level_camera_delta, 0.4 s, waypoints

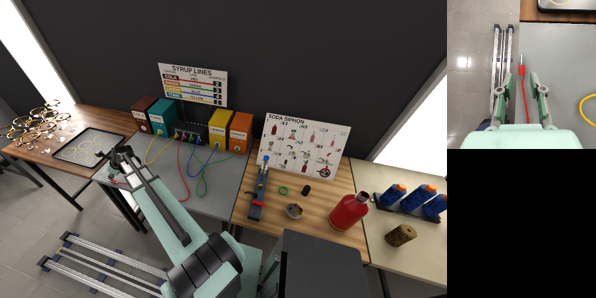R -560 777 593, -55 82 13, 22 -1 97, 33. Base. Head -73 45. Camera 857, 0 71 71, 100 0 0

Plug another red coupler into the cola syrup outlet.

R479560505499498500500 E501500
